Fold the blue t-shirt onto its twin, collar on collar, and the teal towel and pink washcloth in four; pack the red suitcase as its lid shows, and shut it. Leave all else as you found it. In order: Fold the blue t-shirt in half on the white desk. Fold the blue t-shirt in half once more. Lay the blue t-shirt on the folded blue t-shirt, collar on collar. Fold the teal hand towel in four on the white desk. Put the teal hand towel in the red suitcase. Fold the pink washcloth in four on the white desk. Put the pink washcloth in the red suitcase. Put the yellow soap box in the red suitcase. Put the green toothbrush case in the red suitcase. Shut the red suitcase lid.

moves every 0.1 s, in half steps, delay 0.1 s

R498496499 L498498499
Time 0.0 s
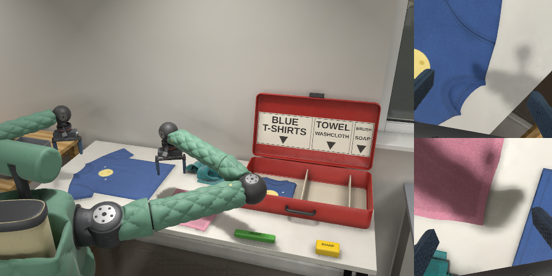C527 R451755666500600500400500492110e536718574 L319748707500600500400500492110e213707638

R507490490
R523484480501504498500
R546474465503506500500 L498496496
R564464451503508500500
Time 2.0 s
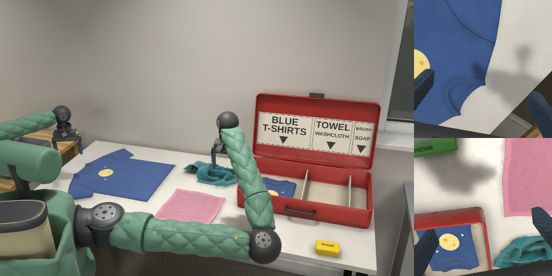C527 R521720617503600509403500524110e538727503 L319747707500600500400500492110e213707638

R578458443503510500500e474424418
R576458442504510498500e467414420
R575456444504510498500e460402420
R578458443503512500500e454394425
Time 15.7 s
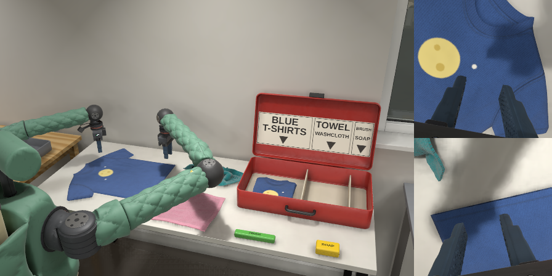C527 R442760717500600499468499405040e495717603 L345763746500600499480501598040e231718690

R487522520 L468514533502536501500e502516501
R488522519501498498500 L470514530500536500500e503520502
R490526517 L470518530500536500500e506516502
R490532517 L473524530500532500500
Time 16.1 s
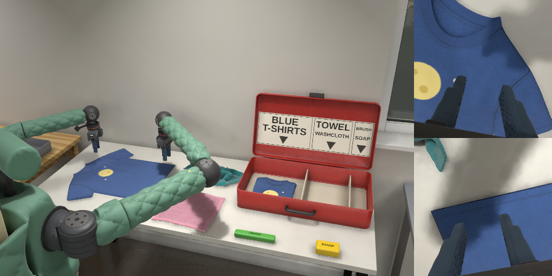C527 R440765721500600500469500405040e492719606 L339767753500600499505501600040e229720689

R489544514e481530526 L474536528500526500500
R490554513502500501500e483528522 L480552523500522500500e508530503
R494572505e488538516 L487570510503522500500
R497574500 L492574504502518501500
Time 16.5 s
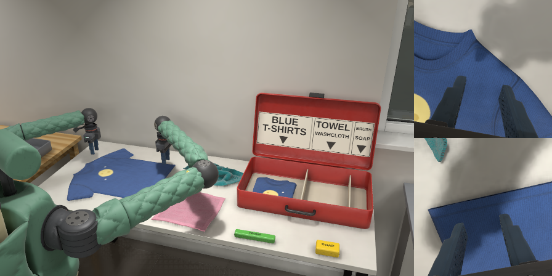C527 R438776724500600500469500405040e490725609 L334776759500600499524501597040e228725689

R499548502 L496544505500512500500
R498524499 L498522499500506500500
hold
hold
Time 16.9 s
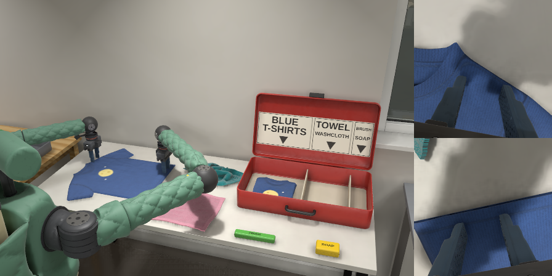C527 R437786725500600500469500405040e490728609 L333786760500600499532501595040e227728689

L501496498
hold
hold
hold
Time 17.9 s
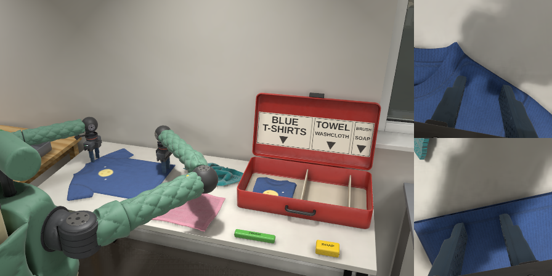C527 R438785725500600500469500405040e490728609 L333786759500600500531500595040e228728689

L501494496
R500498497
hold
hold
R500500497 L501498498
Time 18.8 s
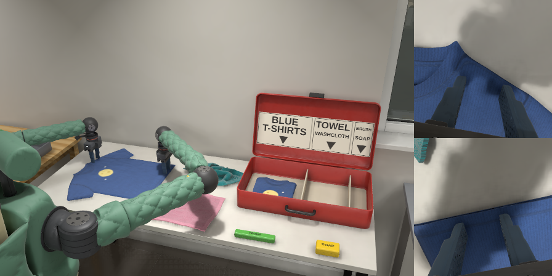C527 R438787725500600500469500405040e490729608 L333787759500600500531500595040e228728689

R500504497 L500504497
R500504497 L500504497
R498504499 L500504497
R498504499 L500504497
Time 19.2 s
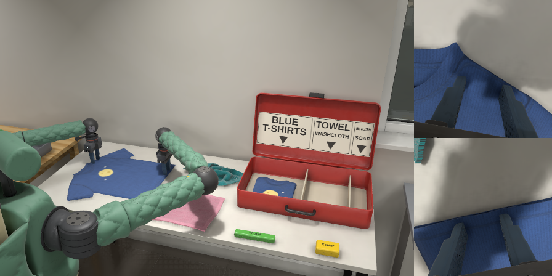C527 R438788725500600500469500405040e490730608 L333788759500600500531500595040e227729689

R501504498 L501502498
hold
hold
hold
L498502499
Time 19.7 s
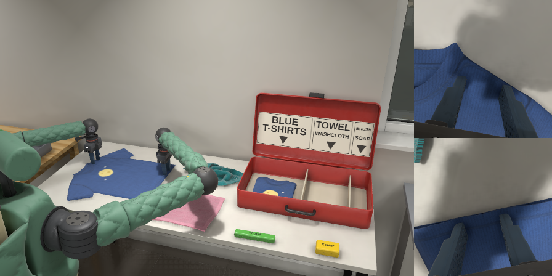C527 R438788725500600500469500405040e490730609 L333788759500600500531500595040e228729689

R500504497 L498504499
hold
R501504498500500500495 L500504497500500500495
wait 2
L501502498
R500504497500500500495 L501502498500500500495
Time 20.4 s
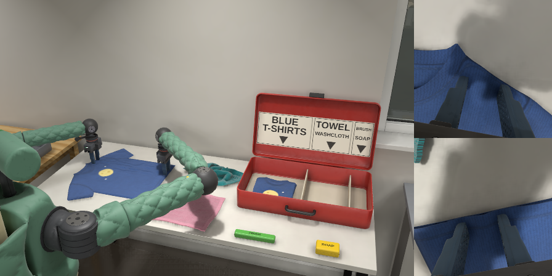C527 R438788725500600500469500405035e490730609 L333788759500600500531500595036e228730689

hold
L498504499500500500497
hold
R500504497500500500495 L500502497500500500497
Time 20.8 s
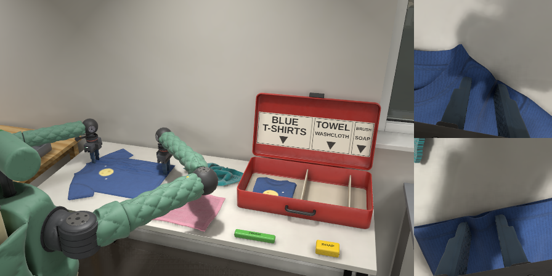C527 R438788725500600500469500405030e490730609 L333788759500600500532500595028e228730689

hold
R500504497500500500497
L500504497
R500504497500500500497 L500504497502500501495
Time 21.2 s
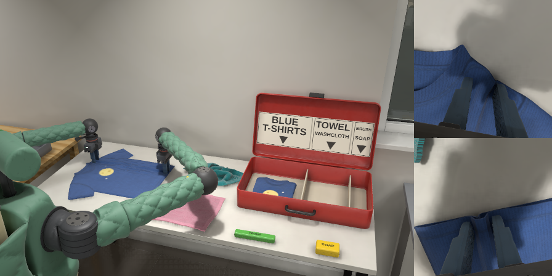C527 R438788725500600500469500405023e490730609 L333788759500600500532500595026e228730689

L500502497
L498502499500500500497
L498504499500500500490
R500502497500500500495 L500504497500500500497
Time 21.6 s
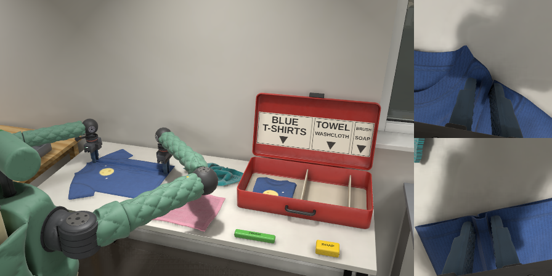C527 R438788725500600500469500405020e490730609 L333788759500600500532500595012e227730689

hold
R501504498499500502497
L500502497
R500504497500500500497 L500502497499500502496
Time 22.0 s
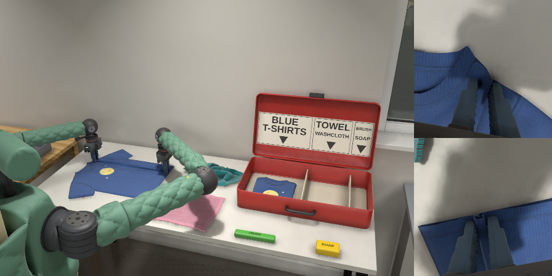C527 R438788725500600500469500405013e490730609 L333788759500600500532500595015e227730689

L500504497
L500504497500500500495
hold
R500504497500500500497 L498502499500500500497
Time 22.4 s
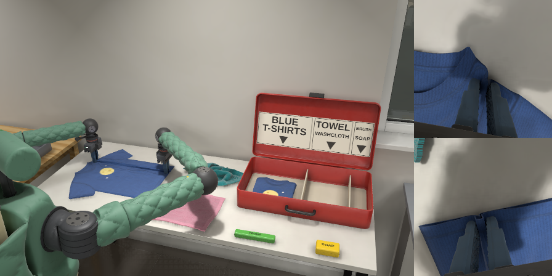C527 R438788725500600500469500405011e490730609 L333788759500600500532500595011e228730689

R500504497500500500497
L501504498
hold
hold
L500502497
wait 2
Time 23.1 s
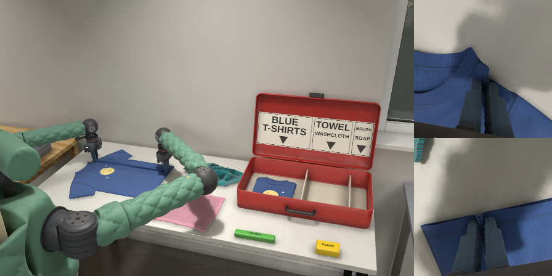C527 R438788725501600500469500405007e490730609 L333788759500600500532500595006e228730689

hold
L500504497
hold
hold
L500502497
hold
hold
L500504497
hold
hold
L500502497
hold
hold
L500504497
hold
hold
L500502497
hold
hold
L500504497
hold
hold
hold
L500502497
hold
hold
L500504497
hold
hold
L500502497
hold
hold
L500504497
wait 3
L500502497
hold
hold
L500504497
hold
hold
L500502497
hold
hold
L500504497
hold
hold
L500502497
hold
hold
R500498497 L498496499
R501490496 L498488499
R502478497 L498476499500500500495
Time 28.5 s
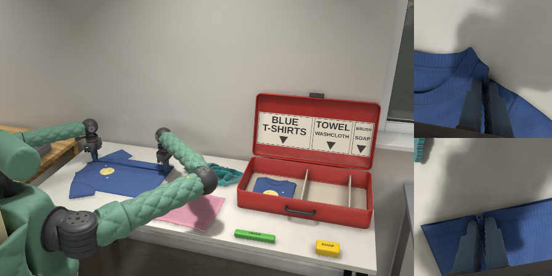C527 R438788725500600500469500405006e490730609 L333788759500600500532500595005e227730689

R502464497500500500495 L500464497
R501458496 L500458497
R501460496 L500460497
R502464497 L500462500
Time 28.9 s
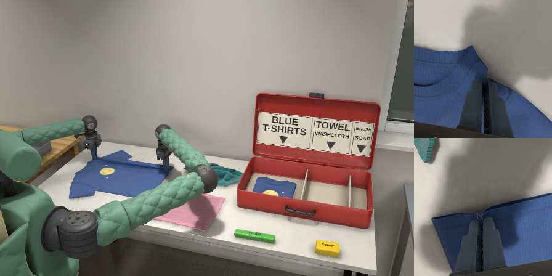C527 R438782724500600500469500405003e490727608 L333782759500600500532500595005e227727689

R501464498 L500464500502498501500
R501470498500500503500 L500470500
R501478498 L500478497
R502486497 L501486498
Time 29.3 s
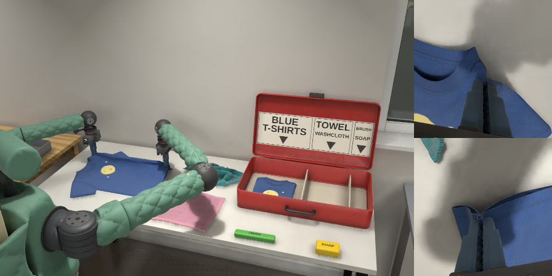C527 R439776724499600500469500405003e491725608 L333775760500600500531500595004e227725689

hold
hold
hold
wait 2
R500486500e486496515 L498486499e514496505
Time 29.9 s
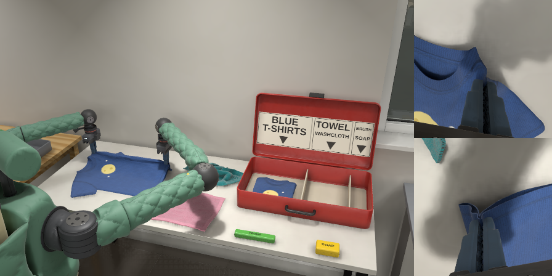C527 R439775724499600500469500405003e491725608 L333775760500600500531500595004e228725689

R500472500e488486513 L498472499
R502452501501500498500e486482515 L499452502e518484506
R503442500 L502442501
R503436502 L500434503
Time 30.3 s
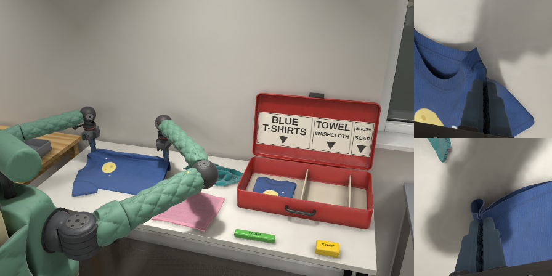C527 R439767725500600500469500405003e490720608 L333766760500600500531500595004e228720689

R503442500 L500442500500502500500
R503438502 L499438504
R503438502 L500438503
R503438502e481474518 L500438503e525476506
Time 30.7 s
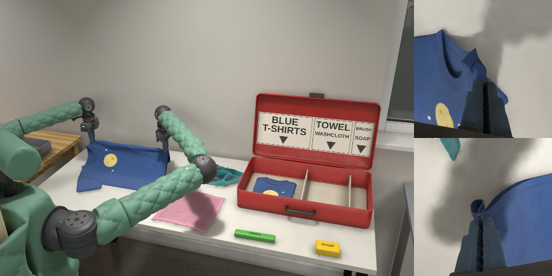C527 R440755726500600500469500405003e489715609 L333755761500600500532500595004e229716689

R503436502 L500436503e528472506
R503438502 L500436503
R504436505500502497500 L501436506
R504440508 L501440508
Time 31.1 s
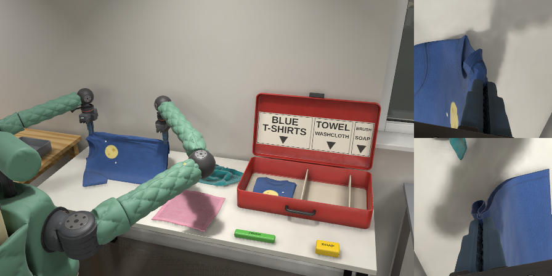C527 R440743727500600500468500405003e487709611 L333742762500600500532500595004e232710689

R504438511502500497500e476476522 L502440511503500500500
R506442512506500499500e480474517 L503440512
R506438515506500499500 L506438515506500499500
R508440516504500498500 L507440518506500499500
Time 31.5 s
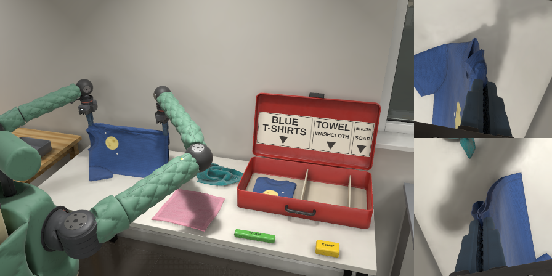C527 R441731730501600502468503405003e484702612 L334731765501600502532498595004e235704689

R507442518504500498500 L506440519506500499500
R508442519507500498500 L506442519506500499500
R508440519 L507440518506500499500e539476504
R507440518504500498500 L508440516506500499500e540472503
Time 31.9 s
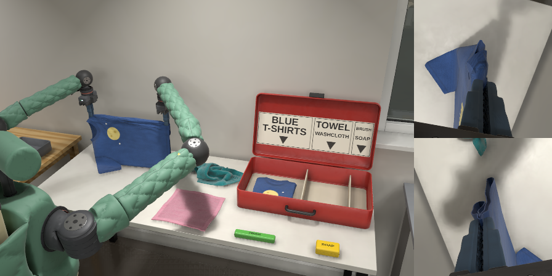C527 R443719734502600505468506405003e480697615 L336719770502600505532495595004e240699690

R507440518504500498500 L507440518506500499500e543472502
R508442516507500498500 L506440519506500499500
R507440518507500498500 L506438519504500498500
R507442518e461474526 L507440518504500498500
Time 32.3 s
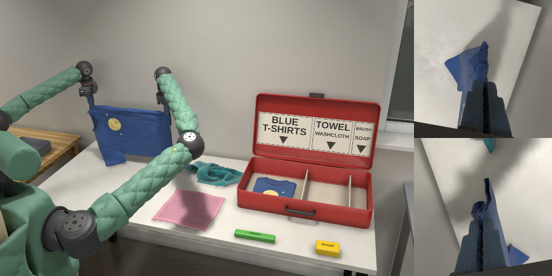C527 R444707739503600509468509406003e476691617 L337707774503600508532491594004e245692689

R507440518504500498500e458472526 L507442518507500498500
R507440518505500496500e457476528 L507442518
R508444516507500498500e460480527 L504444515506500499500
R506452515 L505450514506500499500
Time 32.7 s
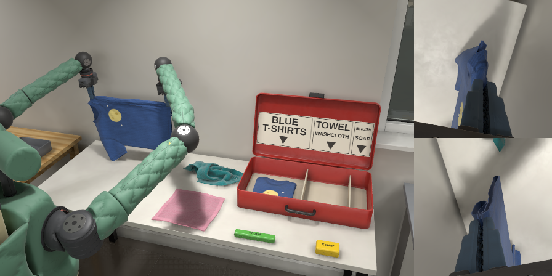C527 R445696743504599512468513406003e470685620 L338696778504599511532488594004e251686688

R504466508504500498500 L503466510
R503480502 L502480504
L501490498
hold
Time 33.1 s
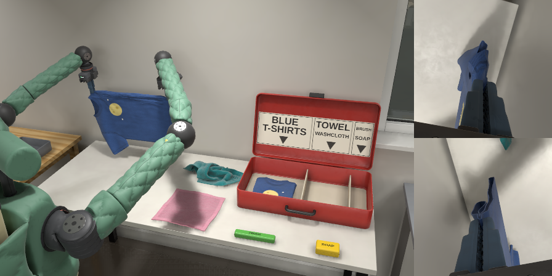C527 R446691744505599513469514406003e468682621 L339691780504599513532486594004e254684688

hold
hold
hold
hold
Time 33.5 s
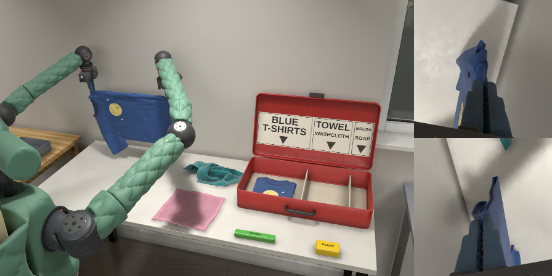C527 R446691744505599513469514406003e468682621 L339691780504599513532486594004e254684688

hold
hold
hold
hold
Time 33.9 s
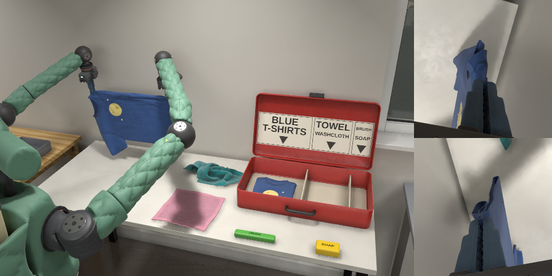C527 R446691744505599513469514406003e468682621 L339691780504599513532486594004e254684688

hold
hold
hold
hold
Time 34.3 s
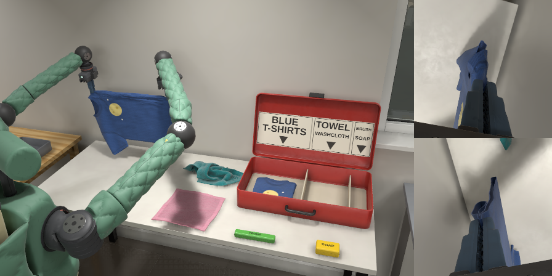C527 R446691744505599513469514406003e468682621 L339691780504599513532486594004e254684688

hold
hold
hold
hold
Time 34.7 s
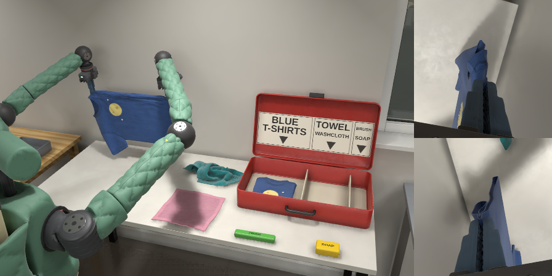C527 R446691744505599513469514406003e468682621 L339691780504599513532486594004e254684688

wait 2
R496502485 L496502485
R493508472 L493506472503500500500
R489514454503500500500 L485514456504498498500
R485516444504500501500 L482518447504498498500e454522498
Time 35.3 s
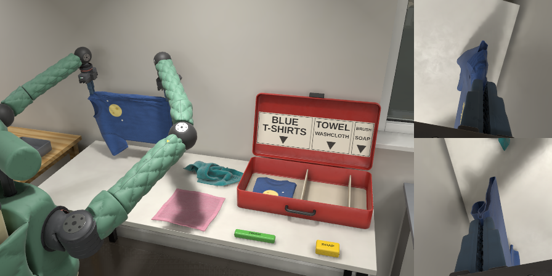C527 R445693741505599514469515406003e473684617 L338693777505599514532485594004e248686688

R483522440504500501500e542526471 L480524440503500500500
R483528442e536526475 L484526441503500500500
R485536446503500500500e535528476 L484534445504500498500
R486540452503500500500 L483540452504500498500
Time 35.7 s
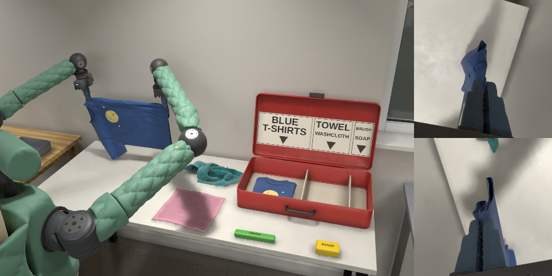C527 R442699730506598516469517407003e483688609 L334698765505598517531482593004e234690686

R485544454503500500500 L484546455503500500500
R485544454503500500500 L486546455503500500500
R488544453503500500500 L485544454503500500500
R488546453503500500500 L485544454503500500500
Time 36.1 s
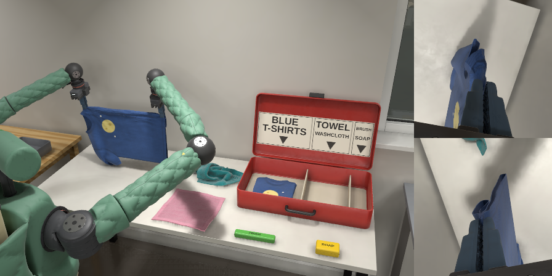C527 R438708721506598519469520407003e490694602 L331708757506598520531479593004e224696684

R485546454504500498500e525528476 L485546454503500500500
R486546455504500498500 L485546454504500498500
R486544455503500500500 L484546455
R486546455503500500500 L486546455501500498500e473524492
